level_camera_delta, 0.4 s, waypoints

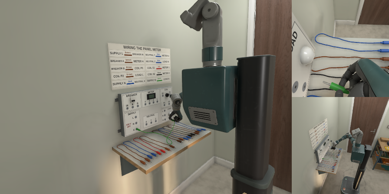R 189 390 1172, -54 80 26, 82 44 35, 1, tips 19 35 106, 19 56 108, 7 46 62, -10 43 56, -22 42 51. Base. Camera 474, -1 15 99, 100 6 0

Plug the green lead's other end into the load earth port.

R486514522506477504499t503523484i505479485m500500500r500500500l500500500 B500500500
